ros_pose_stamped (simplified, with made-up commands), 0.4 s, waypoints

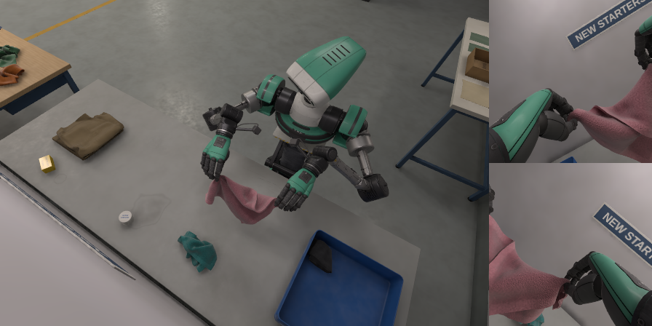R 621 -143 423, 46 8 -88, 87 17 47, 0, tips 16 42 123, 21 57 126, 4 55 125, -13 50 122, -27 51 109. L 599 88 419, 58 -20 -79, -80 6 -60, 0, tips 17 -43 122, 20 -59 125, 4 -56 124, -12 -53 122, -27 -55 109. Base. Camera 987 130 1161, -52 -24 -82, -49 87 5
right_pose: {position: {x: 0.6211, y: -0.1427, z: 0.4231}, orientation: {x: 0.618, y: 0.748, z: 0.183, w: 0.158}}
right_gripper: {position: 0.0000}
right_thumb: {thumb_x: 0.0158, thumb_y: 0.0417, thumb_z: 0.1226}
right_index: {index_x: 0.0206, index_y: 0.0572, index_z: 0.1261}
right_middle: {middle_x: 0.0043, middle_y: 0.0547, middle_z: 0.1247}
right_ring: {ring_x: -0.0127, ring_y: 0.0495, ring_z: 0.1220}
right_little: {little_x: -0.0272, little_y: 0.0515, little_z: 0.1094}
left_pose: {position: {x: 0.5994, y: 0.0876, z: 0.4188}, orientation: {x: -0.627, y: 0.709, z: -0.282, w: 0.157}}
left_gripper: {position: 0.0000}
left_thumb: {thumb_x: 0.0168, thumb_y: -0.0429, thumb_z: 0.1223}
left_index: {index_x: 0.0202, index_y: -0.0592, index_z: 0.1252}
left_middle: {middle_x: 0.0040, middle_y: -0.0556, middle_z: 0.1236}
left_ring: {ring_x: -0.0121, ring_y: -0.0525, ring_z: 0.1216}
left_little: {little_x: -0.0271, little_y: -0.0547, little_z: 0.1090}
base: {forward: 0.0000, left: 0.0000, turn_left: 0.000}

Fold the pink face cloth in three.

right_pose: {position: {x: 0.6199, y: -0.1507, z: 0.4119}, orientation: {x: 0.617, y: 0.749, z: 0.183, w: 0.157}}
right_thumb: {thumb_x: 0.0170, thumb_y: 0.0530, thumb_z: 0.1186}
right_index: {index_x: 0.0199, index_y: 0.0451, index_z: 0.1217}
right_middle: {middle_x: 0.0046, middle_y: 0.0518, middle_z: 0.1233}
right_ring: {ring_x: -0.0127, ring_y: 0.0494, ring_z: 0.1220}
right_little: {little_x: -0.0272, little_y: 0.0514, little_z: 0.1094}
left_pose: {position: {x: 0.5991, y: 0.0928, z: 0.4537}, orientation: {x: -0.609, y: 0.731, z: -0.240, w: 0.191}}
left_thumb: {thumb_x: 0.0170, thumb_y: -0.0531, thumb_z: 0.1182}
left_index: {index_x: 0.0203, index_y: -0.0493, index_z: 0.1224}
left_middle: {middle_x: 0.0041, middle_y: -0.0549, middle_z: 0.1231}
left_ring: {ring_x: -0.0121, ring_y: -0.0525, ring_z: 0.1217}
left_little: {little_x: -0.0271, little_y: -0.0546, little_z: 0.1090}
base: {forward: 0.0000, left: -0.0001, turn_left: 0.000}
